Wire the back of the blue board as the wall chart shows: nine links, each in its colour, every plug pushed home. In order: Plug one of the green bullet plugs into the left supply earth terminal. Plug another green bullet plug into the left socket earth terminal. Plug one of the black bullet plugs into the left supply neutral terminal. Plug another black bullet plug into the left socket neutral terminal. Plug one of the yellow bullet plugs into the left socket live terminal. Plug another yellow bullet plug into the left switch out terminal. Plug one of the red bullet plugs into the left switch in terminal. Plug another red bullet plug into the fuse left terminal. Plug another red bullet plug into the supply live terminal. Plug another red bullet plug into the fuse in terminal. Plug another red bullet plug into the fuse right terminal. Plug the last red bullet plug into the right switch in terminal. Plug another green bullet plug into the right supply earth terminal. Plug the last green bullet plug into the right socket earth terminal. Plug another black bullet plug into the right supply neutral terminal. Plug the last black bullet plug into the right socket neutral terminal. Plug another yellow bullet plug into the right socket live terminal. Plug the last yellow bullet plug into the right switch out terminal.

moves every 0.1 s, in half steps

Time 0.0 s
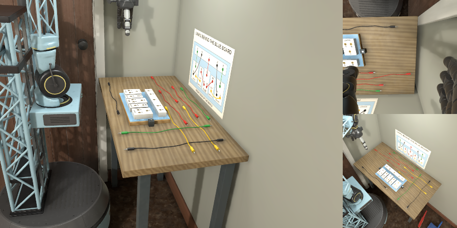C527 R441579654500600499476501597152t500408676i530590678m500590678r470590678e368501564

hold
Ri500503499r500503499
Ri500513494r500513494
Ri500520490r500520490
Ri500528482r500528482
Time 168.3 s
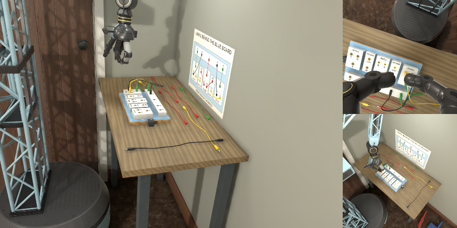C527 R446604578491599486447507584014t500480658i530624657m500517660r470624658e478423595

R506496512488516516500e457498610
R506498512486516515500e451508618
R505498514487516518500e446516625
R505496516488518519500
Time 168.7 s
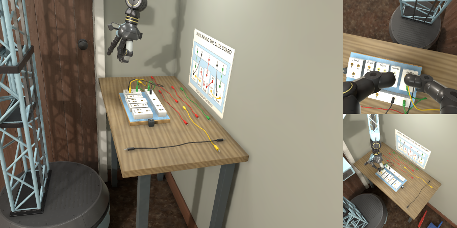C527 R446603580479596479455509589014t500480658i530624657m500517660r470623658e469423618

R508498516488522519500
R508498513487522520500
R509498514488526523500
R509498522490540527500e498554533
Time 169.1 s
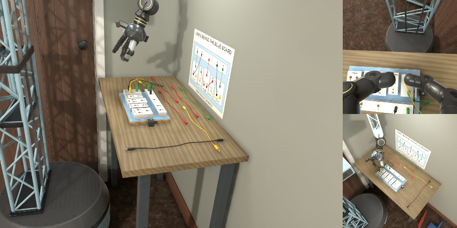C527 R448602583459588477471512595014t500480658i530624657m500517660r470623658e461431636

R511498526492554531500e523558502
R514500531497566528500e549544462
R514500535502580517500e566518422
R510500537504588501500e563490400
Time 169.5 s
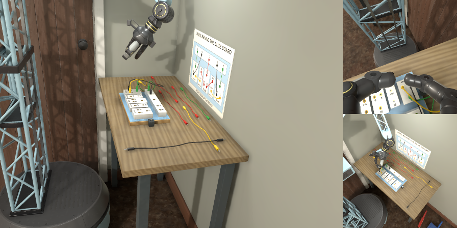C527 R450601591438578499516514598014t500480658i530624657m500517660r470623658e469440630

R508500539506586489500e550466397
R506500539504580485500e538460403
R505500536502572484500e530462410
R506500535504564485500e526468419
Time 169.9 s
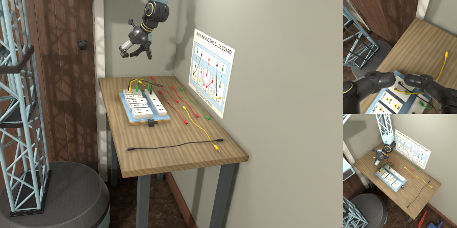C527 R451602601455583532568509573014t500480658i530624657m500517660r470623658e476433612

R505502534505558486500e524480425
R504504535507556488500e524494435
R502506537508552489500e522508451
R504508535510548487500e518520473
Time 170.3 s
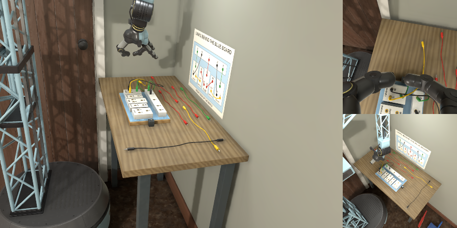C527 R453603609479585549592500539014t500480658i530624657m500517660r470623658e481431600

R502514534505546486500e506530519
R500524533501544486500e494546565
R499534532495542486500e487552580
R499542522494530488500e493554560
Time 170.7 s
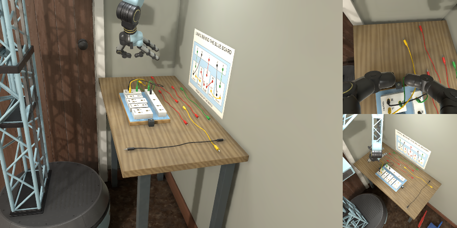C527 R455607617504585553599490508014t500480658i530624657m500517660r470623658e480440610

R497542508495516494500e499552534
R497530500498508496500e504538515
R497514500
hold
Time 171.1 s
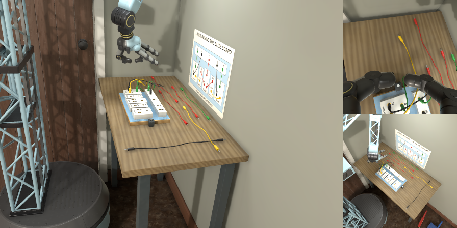C527 R455614618511586550599487500014t500480658i530624657m500517660r470623658e480448615

hold
hold
hold
hold
R500498497
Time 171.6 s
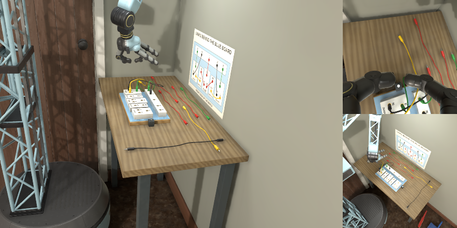C527 R455614618511586550599487500014t500480658i530624657m500517660r470623658e480448615

hold
hold
hold
R503502522499492504500
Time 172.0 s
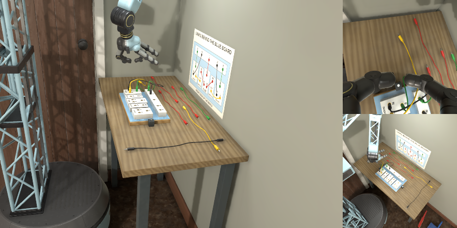C527 R455614618511586550599487500014t500480658i530624657m500517660r470623658e480448615

R509504544500482510500
R514510568503470512500
R516516579506460515500
R520524587510456513500
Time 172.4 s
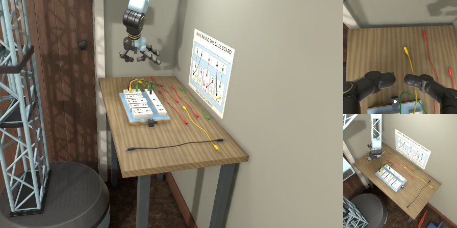C527 R456615629497585552598493516014t500480658i530624657m500517660r470623658e479444615

R524540595522450507500
R520564593528450503500
R515588574526460502500
R510602553520472500500
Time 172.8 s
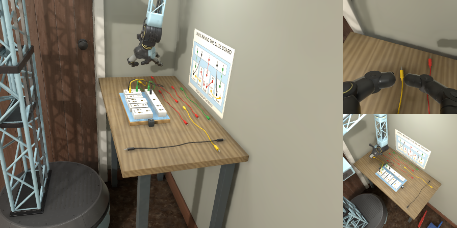C527 R460626648473576559587493549014t500480658i530624657m500517660r470623658e483461615

R505606534514484498500
R503596520510492497500e500608503
R501570508506498499500
R500542500
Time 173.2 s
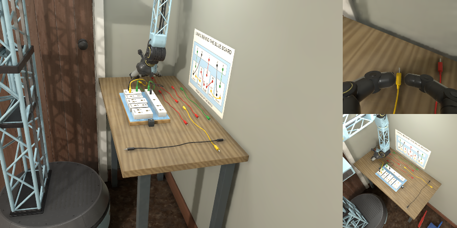C527 R461648655466570563581488558014t500480658i530624657m500517660r470623658e483484616

R500518497
hold
hold
hold
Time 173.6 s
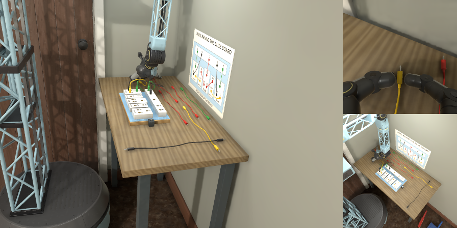C527 R461651655466570563581487557014t500480658i530624657m500517660r470623658e483486615

R500504500
R502508501
R502510501500502500500
R502510501500504500500
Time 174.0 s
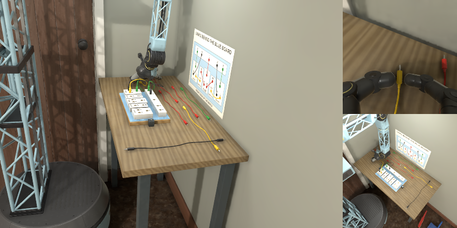C527 R461652655467570563581487557014t500480658i530624657m500517660r470623658e483487615

R503510500
R503510500
R500510500
R500510500
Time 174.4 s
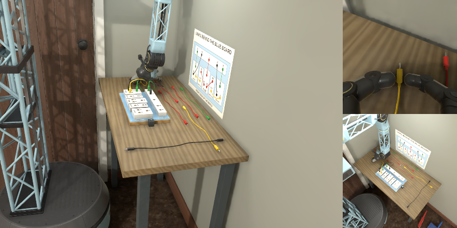C527 R462654655467570563582487556014t500480658i530624657m500517660r470623658e483490614

R500510500
R500498500
hold
hold
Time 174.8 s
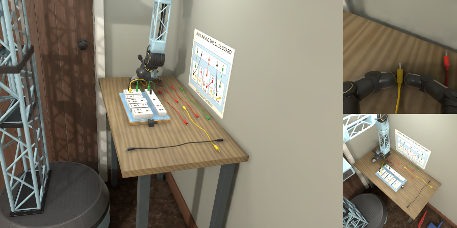C527 R462655655468570563582487556014t500481658i530624657m500517660r470623658e483490614

hold
R500500500
hold
Rt500502500m500498500
Rt500505500m500495500
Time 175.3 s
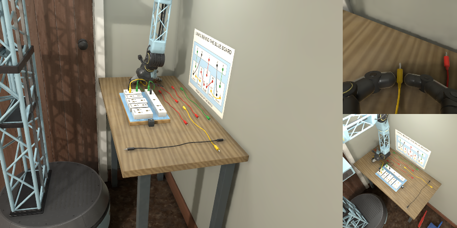C527 R461655655468570563582487556013t500481658i530624657m500517660r470623658e483490614

hold
Rt500505500m500495500
Rt500504500m500495500
Rt500504500m500495500
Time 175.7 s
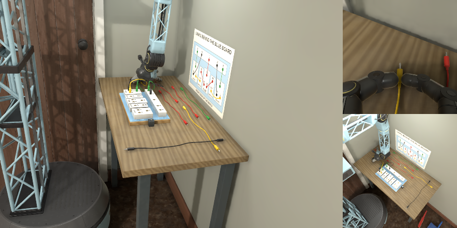C527 R461655655468570563582487556004t500485658i530624657m500512660r470623658e483490614

Rt500502498i500499501m500494497r500501499
R500502500t500507494i500494505m500486490r500498502
R500502500t500512491i500493506m500478484r500494505
Rt500514490i500492506m500477483r500491507
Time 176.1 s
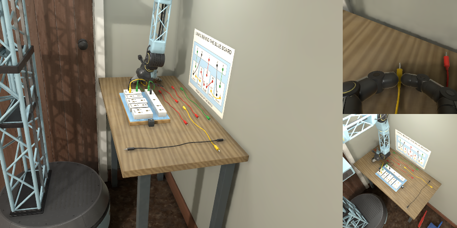C527 R462655655468570563582487556003t500485658i530620661m500512661r470621660e483490614

Rt500515490i500492506m500476483r500490508
Ri500492506r500491507
Ri500492505r500492506
Ri500492505
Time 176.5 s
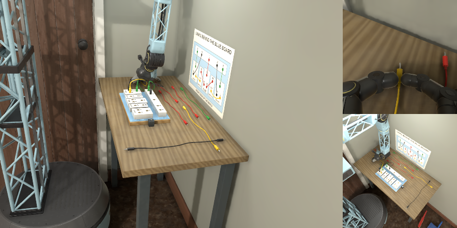C527 R462654655469570564582486556003t500485658i530612667m500512661r470616665e484490614

Ri500492505r500493505
R497496500i500492505
R498490499i500492505r500493505
R500480497
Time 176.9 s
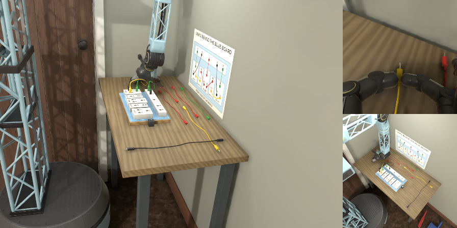C527 R462654655469570564582486556003t500485658i530601674m500512661r470612668e484488614

R502472494
R507464488
R508466486
R506478492
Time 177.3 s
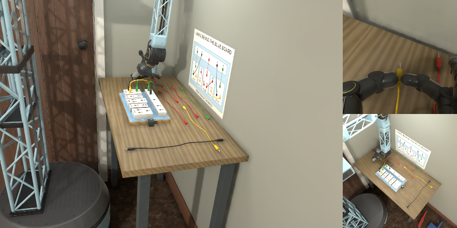C527 R463648653468570563582487556003t500485658i530598675m500512661r470609670e485482613

hold
hold
hold
R500474493502496504500
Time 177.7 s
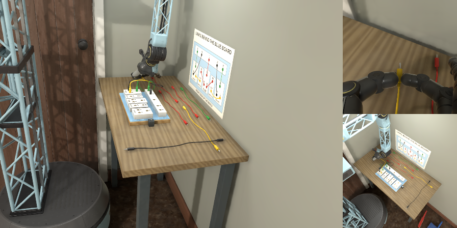C527 R463646653468570563582487556003t500485658i530598675m500512661r470609670e485481612

R500444487502494507500
R503408480503490510500e496426505
R499384474505486514500e491410508
R500372473504484518500e488404506
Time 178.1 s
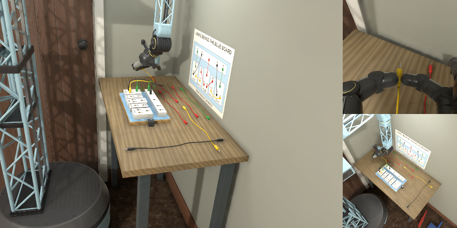C527 R463628648459566563579491561003t500485658i530598675m500512661r470609670e484466613

R500370470503484520500e486402499
R500372463500482523500e482412501
R498376453500478527500e480426503
R498384439495474534500e481446508
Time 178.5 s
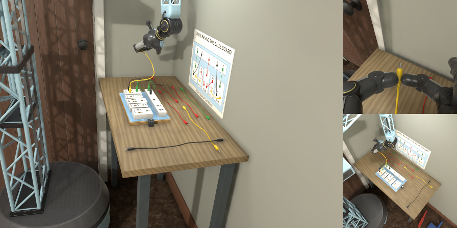C527 R463604642445560558573500569003t500485658i530598675m500512660r470609670e481446613

R499396424488470539500e485468514
R497410410483464540500e488490519
R496424399480456537500e492506521
R496440389482448531500e491514526
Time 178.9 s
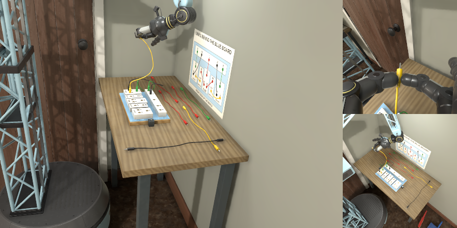C527 R462580621418546533548527583003t500485658i530598675m500512660r470608670e477441616

R495454384489438522500e489518532
R493472382503426510500e484510535
R490490387518416499500e474492541
R490508407528416486500
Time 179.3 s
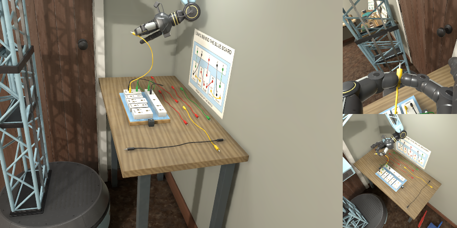C527 R460574595410541489500527596003t500485658i530598675m500512660r470608670e474441622

R491520428532422474500
R493526450531434466500e440430543
R492530467529446462500e441430536
R494530475529454462500e451430516
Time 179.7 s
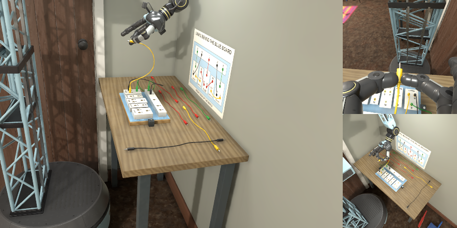C527 R459579583430562464462511592003t500485658i530598675m500511660r470608670e464428628

R494530481529462462500e464432498
R495530484527468460500e476440482
R495532486529472462500e490448467
R496530489528476463500e506458449
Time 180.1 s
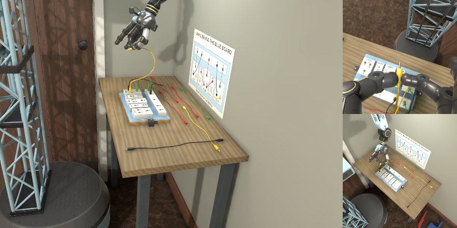C527 R458586579460584465442506581003t500485659i530598675m500511660r470608670e460416625

R494530491528478466500e522466431
R496530492530478467500
R496528492528480469500
R496526495526484472500
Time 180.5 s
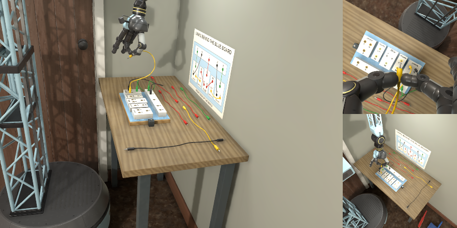C527 R458594578489598481429506571003t500485659i530598675m500511660r470608670e467412608

R496528495528484473500e554522401
R496532495530482473500e558540406
R495536496535482474500e564560398
R495538494536482472500e569580382
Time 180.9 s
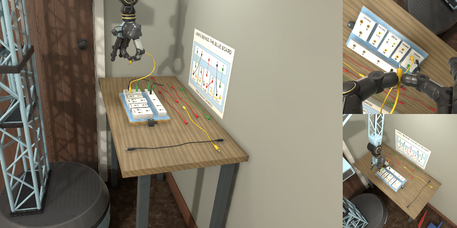C527 R458601577510600502422506562003t500485659i530598675m500511660r470608670e478420590

R496540492539480472500e568600383
R496542492539480474500e560614387
R496546495542480477500e552620374
R498550493542480477500e539628354
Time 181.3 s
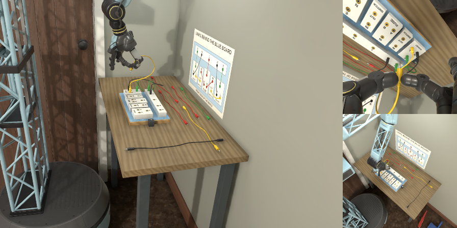C527 R458609577525592531415506553003t500485659i530598675m500511660r470608670e490441567

R496556489544480478500
R497562488544478481500
R497572490541480486500
R498584493538482489500
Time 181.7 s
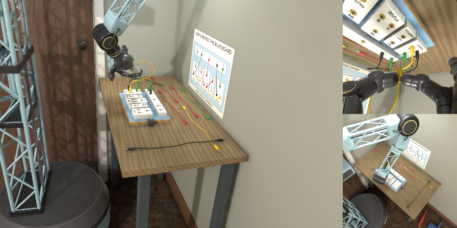C527 R458621577530574561409503541003t500485659i530598675m500511660r470608670e493469539

R498584493529488492500e481624418
R498570493514494495500e481584438
R497546498503498500500e489546472
R497520500e494520491
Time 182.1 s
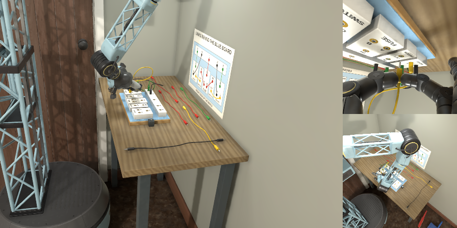C527 R457635576529563572407502536003t500485659i530598675m500511660r470608670e490488526

R500506500
hold
hold
hold
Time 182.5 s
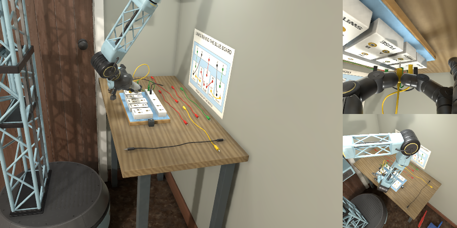C527 R457636576529564572407501536003t500485659i530598675m500511660r470608670e490488526

hold
hold
hold
hold
R500504500504498498500
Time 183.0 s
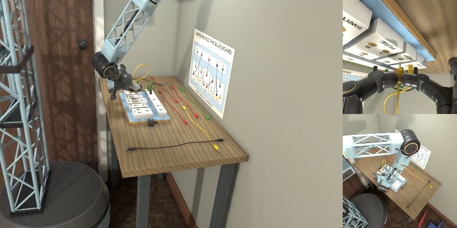C527 R457636576529564571407501536003t500485659i530598675m500511660r470608670e490488526

R498506499508498496500
R498504499
hold
R499502502501500498500
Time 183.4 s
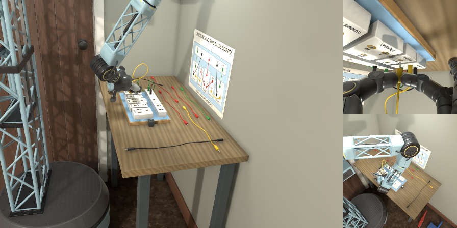C527 R457637576529561574406502535003t500485659i530598675m500511660r470608670e489491524

R499506502
R500510500
R501510498
R500510500t500516489m500476485r500499500
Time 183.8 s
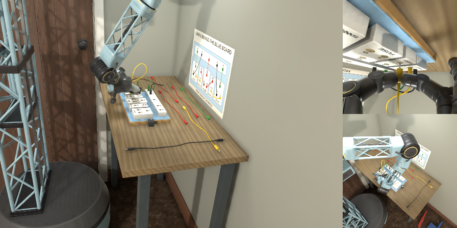C527 R457638576529560574406502535003t500485659i530598675m500511660r470608670e489493524

R500508500
R500508500r500498501
R500510500m500476484r500495503
Rr500494504
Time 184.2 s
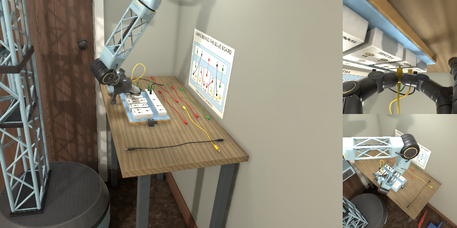C527 R457640576530560574406502535003t500485659i530598675m500511661r470606671e488494524

hold
hold
Rr500501499
hold
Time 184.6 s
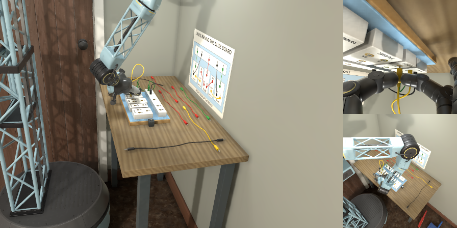C527 R457640576530560574406502535003t500485659i530598675m500511661r470601674e488494524

hold
R500500500r500498501
hold
hold
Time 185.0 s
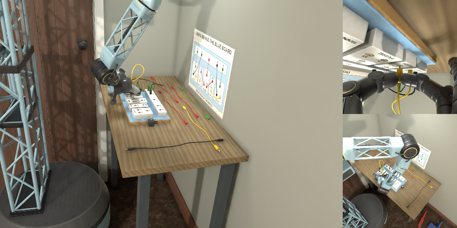C527 R457640576529560574406502535003t500485659i530598675m500511661r470601674e488494524

hold
Rm500478485r500499500
Rt500508495m500488494
Rt500499500m500499500r500501500
R498502499m500501500
Rt500499500
Rt500498500m500502500
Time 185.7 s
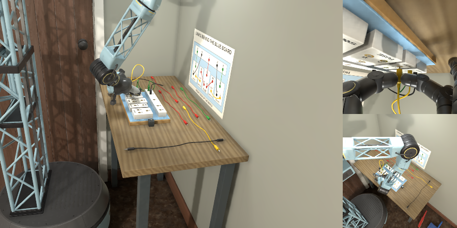C527 R457640576529560574406502535004t500485659i530598675m500512661r470601674e488494524

Ri500503498m500503500r500502498
Rt500495500i500514491m500505500r500509494
Rt500496499i500520487r500512492
Rt500498499i500519487r500515490
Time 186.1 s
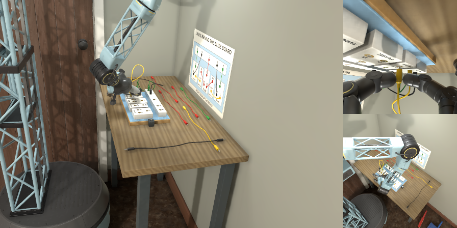C527 R457640576529560574406502535010t500482659i530605671m500515661r470605671e488494524

Ri500514490m500502499r500514490
Ri500508493r500512491
Ri500505496r500508493
hold
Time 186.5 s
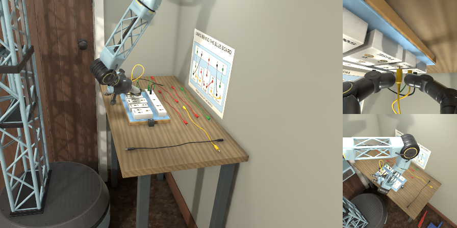C527 R457640576529560574406502535014t500480658i530622660m500518660r470622660e488494524

Ri500504496r500503497
R502494501488500506500i500502498r500504496
R502486504468502516500
R504480508454504521500i500503497e531394588
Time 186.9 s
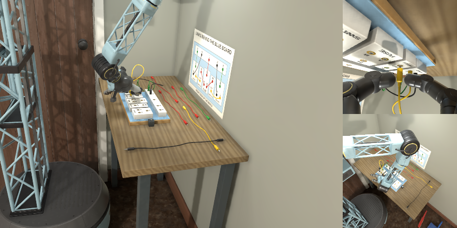C527 R457639576527569567407501536014t500480658i530622659m500518660r470622660e491487530

R501480508448504523500
R499480504454502521500e510402557
R499486504475500514500e500438510
Re500474500
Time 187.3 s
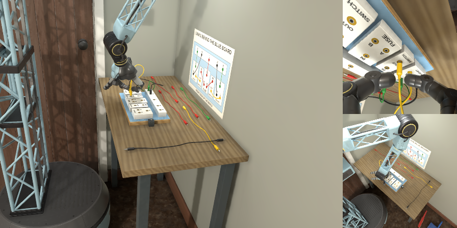C527 R457636577517588544407500537014t500480658i530622659m500518660r470622660e494469542

hold
R500502503497500500500
hold
hold
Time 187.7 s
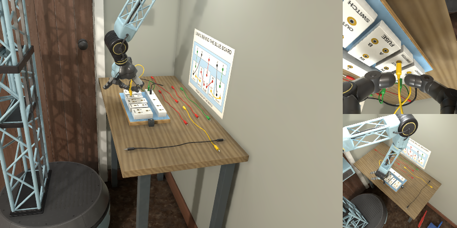C527 R457636577516589543407499537014t500480658i530622659m500518660r470622660e494469544

Rt500502500i500503498m500498500r500503497
R501500498t500505500m500495500
hold
Rt500504500m500495500
